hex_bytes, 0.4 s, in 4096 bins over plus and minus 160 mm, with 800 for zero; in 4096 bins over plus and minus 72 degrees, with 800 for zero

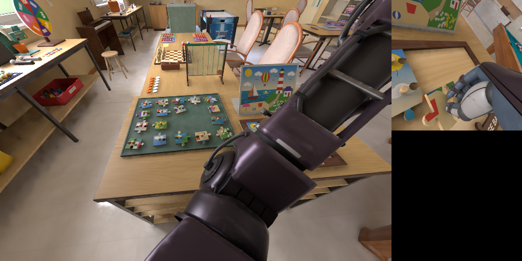R 355 435 362, -1 100 2, 83 0 55, 5, tips 13 29 104, 20 46 105, 5 47 105, -9 34 51, -18 34 46. Base. Head -60 48. Camera 509, 0 74 67, 100 0 0

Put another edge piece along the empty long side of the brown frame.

43097387280C80481EFFF800800800800800800800800800800800800800800800800800800800800
